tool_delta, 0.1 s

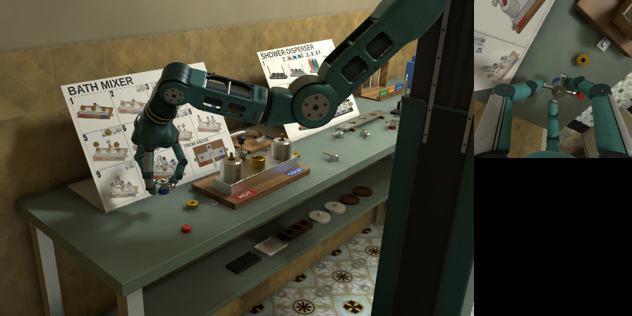R -168 448 945, -1 100 0, 77 1 -64, 40, tips 0 -27 152, 25 14 152, -25 15 152. Base. Camera 526, 0 38 92, 100 -1 0

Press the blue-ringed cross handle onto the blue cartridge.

R548495477500500506485t500511496i483490493m516491494 B500500500
